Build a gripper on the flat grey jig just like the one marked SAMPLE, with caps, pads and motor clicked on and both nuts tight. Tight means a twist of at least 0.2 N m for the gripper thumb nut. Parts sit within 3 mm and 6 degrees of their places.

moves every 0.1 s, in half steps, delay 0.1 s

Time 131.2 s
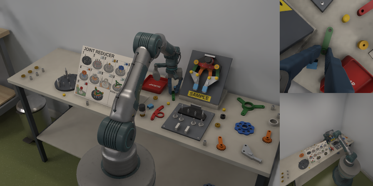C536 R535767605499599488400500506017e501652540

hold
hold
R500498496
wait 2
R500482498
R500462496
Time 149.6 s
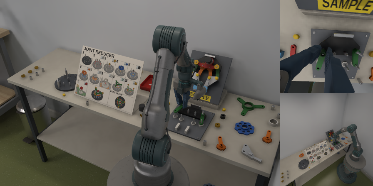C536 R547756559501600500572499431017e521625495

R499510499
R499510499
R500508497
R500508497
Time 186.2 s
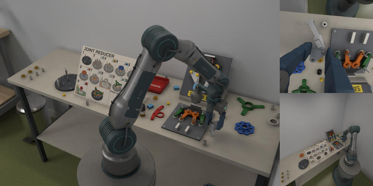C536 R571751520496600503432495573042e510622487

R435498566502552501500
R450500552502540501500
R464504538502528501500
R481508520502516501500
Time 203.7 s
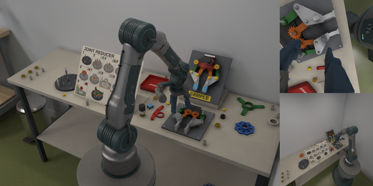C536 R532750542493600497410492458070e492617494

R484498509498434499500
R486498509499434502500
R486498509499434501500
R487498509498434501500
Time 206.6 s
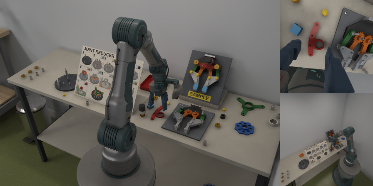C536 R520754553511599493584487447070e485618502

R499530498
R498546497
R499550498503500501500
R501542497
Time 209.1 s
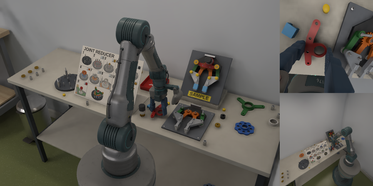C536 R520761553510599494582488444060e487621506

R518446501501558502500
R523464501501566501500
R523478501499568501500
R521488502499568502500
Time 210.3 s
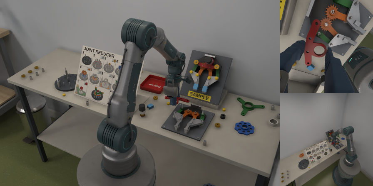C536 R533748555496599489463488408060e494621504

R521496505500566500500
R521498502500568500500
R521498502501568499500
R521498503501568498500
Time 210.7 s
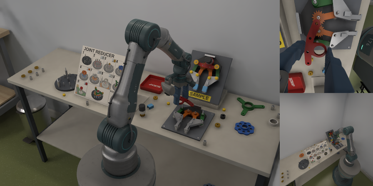C536 R537748556491599492424488436060e497623504

R522496503501568498500
R521498503500568500500
R522498503502568501500
R522498503502566500500
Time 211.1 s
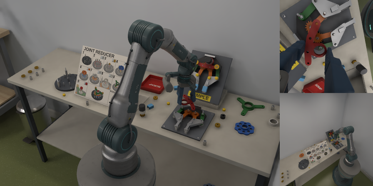C536 R542748557489599497403489480060e500623503

R522496504502566498500
R522496503500568498500
R523498505500568500500
R522498504500568500500
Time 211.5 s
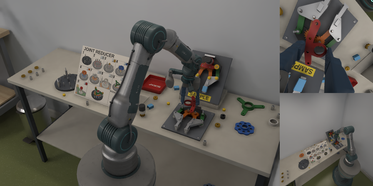C536 R547748558490599503404489527060e502624503

R523498503500568500500
R523496503501568497500
R522496503502566499500
R523496503501566499500
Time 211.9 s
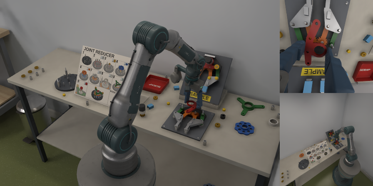C536 R552748559492599507429489569060e504624502

R523496503500568500500
R522498502500568500500
R523498502500568500500
R523498501500568500500
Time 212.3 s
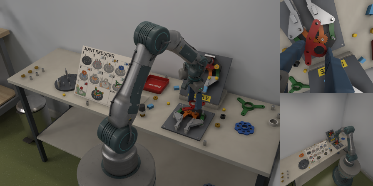C536 R557748560496599510475489596060e505625502

R522498502500568500500
R522498504500568498500
R522498503500566498500
R519500503500558500500
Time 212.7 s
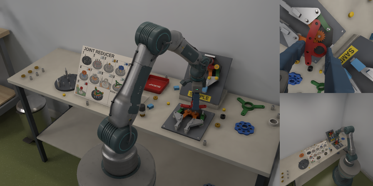C536 R562748561501599510518490598060e506625502

R515502502500546500500
R509506501500528500500
R502510499500514500500
hold
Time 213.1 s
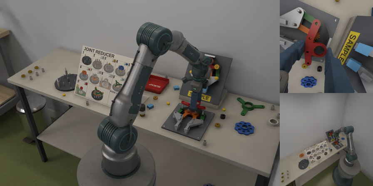C536 R565749561504599509549490587060e507627504

hold
hold
R499498498
hold
R497502499
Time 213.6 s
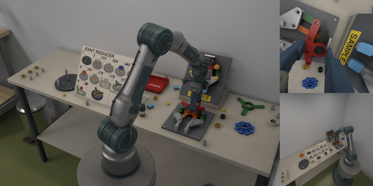C536 R565750561504599509551490586060e508627504

R495506499502500499500
R495508499
R497508499
R497510499
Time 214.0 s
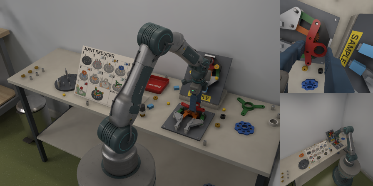C536 R565752561504599510551489586060e508627505

R498510501
R499508498
R499508498
R499508498
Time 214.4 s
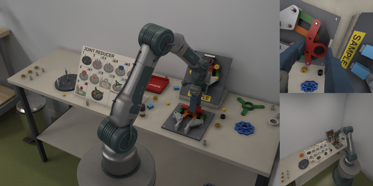C536 R565754561504599510550489586060e509628505

R497510499
R497510499
R497508499
R499504498
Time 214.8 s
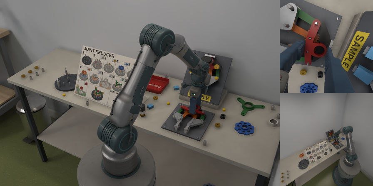C536 R565757561504599510551489586060e510629506

hold
hold
R499498498500500500510
R499498498500500500506
hold
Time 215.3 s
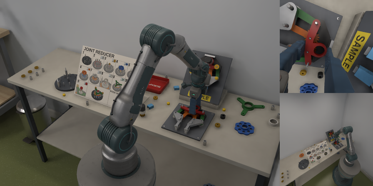C536 R565757561504599510551489586065e510629507

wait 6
R497498499
hold
hold
R497500499
R497490499
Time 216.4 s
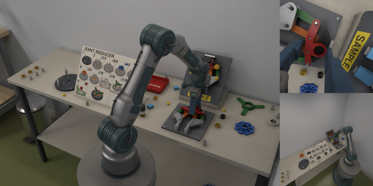C536 R565757561504599510551489586066e510629507

R498472501
R503460501500492500500
R510458501502478499500
R518468499502460499460
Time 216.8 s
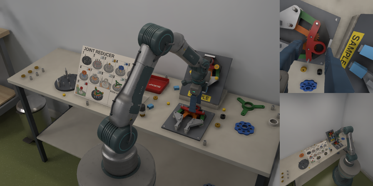C536 R565752562504599510547489588066e509628505

R524478499502444499460
R528486500504434499460
R529492500504432499476
R528494500504432499500
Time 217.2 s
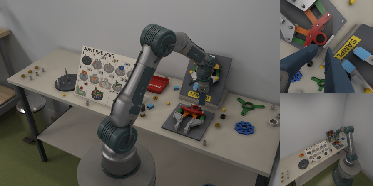C536 R570748562500599513509487599024e511628504

R530496499502432500500
R530498499502430500500
R529498498504430501500
R529498498504432501500
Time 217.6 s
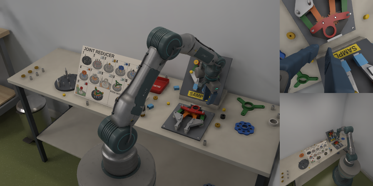C536 R577748562493599514461485591024e517632504

R528498499504432502500
R528498497502432501500
R528498498502432501500
R527498497501432501500
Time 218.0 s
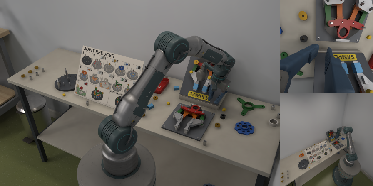C536 R583748562485598511423482561024e524638506

R528498498502432503500
R528498497502430504500
R529498498501430502500
R528500497500432502500
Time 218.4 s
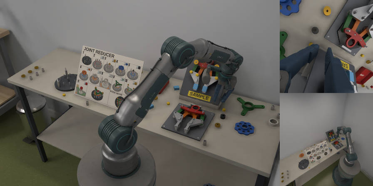C536 R590748561479598504404479517024e530645509

R528502497498432502500
R528508496498434504500
R529514498498438502500
R521520497499450502500
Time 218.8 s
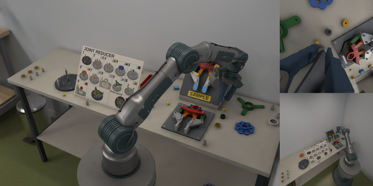C536 R597750561478597492409476466024e537656515

R511524498500468500500
R504520497500484500500
R500510500
hold
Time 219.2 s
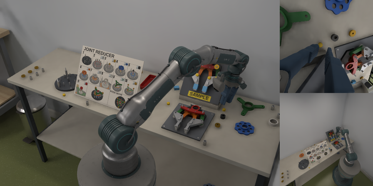C536 R599754561479597488416476452024e539660516

hold
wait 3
R496496500
hold
hold
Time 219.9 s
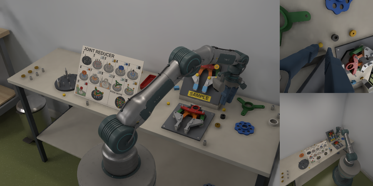C536 R599754561479597489416476452024e539660516

hold
R499512497
R499530497
R499546497
R498550499
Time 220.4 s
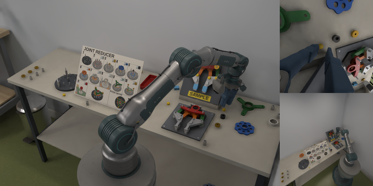C536 R599758561479597488416476452024e539661517

R497542498
R498528499
R498516499
R500508500
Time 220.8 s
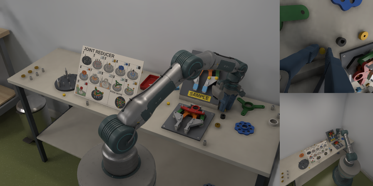C536 R599766561479597488416476452024e541665518

R499502502
hold
hold
R497502501498500499490
hold
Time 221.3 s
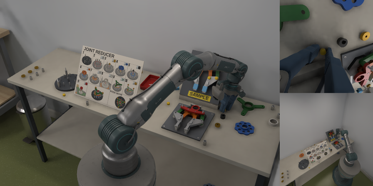C536 R599767561479597489415476452022e541666518

hold
hold
hold
hold
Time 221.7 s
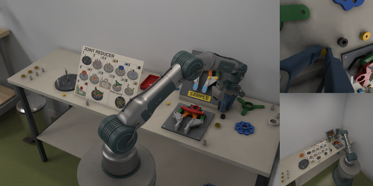C536 R599767561479597488415476452016e541666518

R497500498500500500496
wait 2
R497482498
R497462498
R494432499500502500500
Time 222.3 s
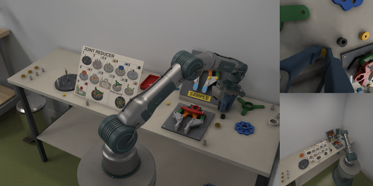C536 R599766561479597488415476452016e541666518

R486416497500506500500
R472404493500512500500
R452408488499522502500
R429430481499534502500
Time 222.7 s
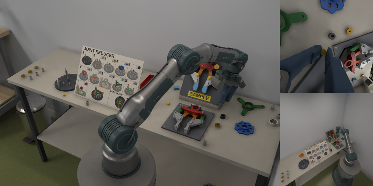C536 R596749560479597489413476458016e537657515

R408460476500544504500
R387482470500552504500
R374492467501560504500
R368496464499564504500
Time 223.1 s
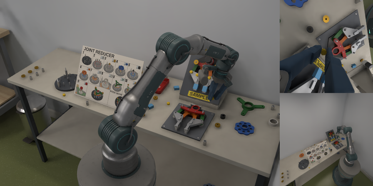C536 R576742555475597497404475488016e525640508

R368498465500564504500
R374506466500562506500
R383516469503558506500
R407532474501546504500
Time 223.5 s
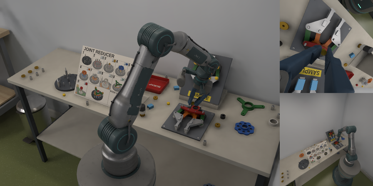C536 R550743547474596509409473531016e508624497

R435542483501532502500
R465544493501516502500
R486534496
R496518498
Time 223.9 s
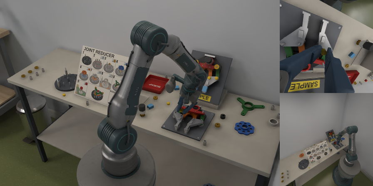C536 R539751545475596514417471549016e502621494

hold
hold
hold
R499498498
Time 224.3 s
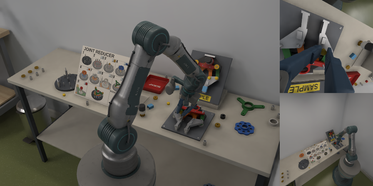C536 R539753544475596515417471548016e504621495

R501502497500502500500
R501506497498502501500
R502508499
R500508500
R497508499
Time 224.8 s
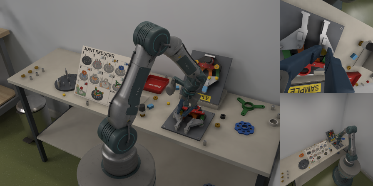C536 R539754544475596514418471549016e505622495

R497508499
R497508499
R499508498500500500490
R499506498
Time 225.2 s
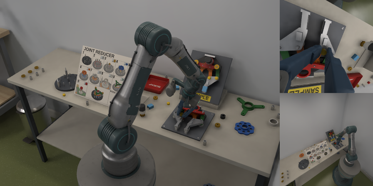C536 R539756544475596514418471549016e506623496

R499506498
R497510499
R497514499
R497518499
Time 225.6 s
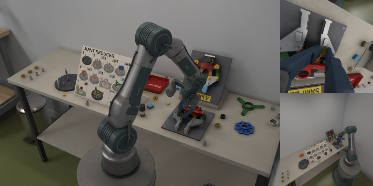C536 R539757544475596514418471549015e506623497

R499498498500500500500
hold
hold
hold
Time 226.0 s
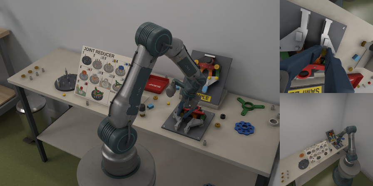C536 R539757544475596514418471549015e506623497

hold
hold
R496496498
R496494498
hold
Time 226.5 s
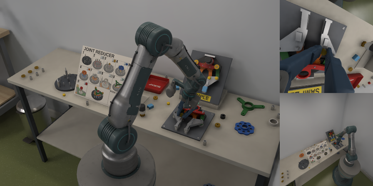C536 R539757544475596514418471549015e506623497

hold
hold
R497498499
R497500499500500500510
R499500498500500500506
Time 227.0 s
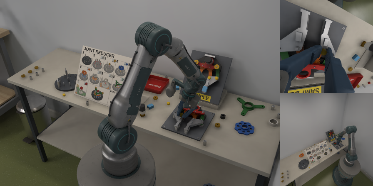C536 R539757544475596514418471549015e506623496

hold
R500498500
hold
hold
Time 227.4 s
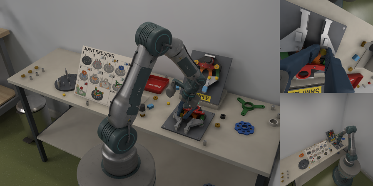C536 R539757544475596514418471549021e506623497

hold
hold
hold
R499498498
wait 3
R497484499
R497468499
R498444497
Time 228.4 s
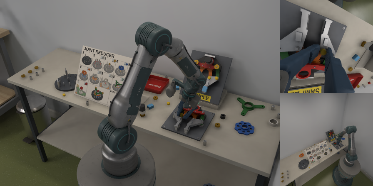C536 R539756544475596514418471549021e506623496

R499432491500504500503
R501430478500510500500
R505440462500518500500
R510460441500528500500
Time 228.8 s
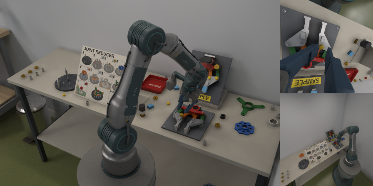C536 R540744542476596515419471552024e499618490

R512480426500534500500
R512492425499536498500
R511496431497532500500
R508498449497524500500
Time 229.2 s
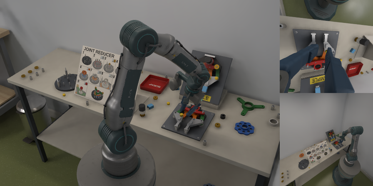C536 R542739529480596520433471568024e493615480

R505500464499516499500
R501500483498508499500
R498498493
hold
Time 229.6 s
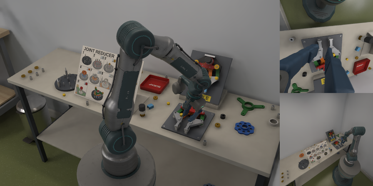C536 R544739521483596522442472577024e490614477

hold
B500502500
B498509500
B496520500
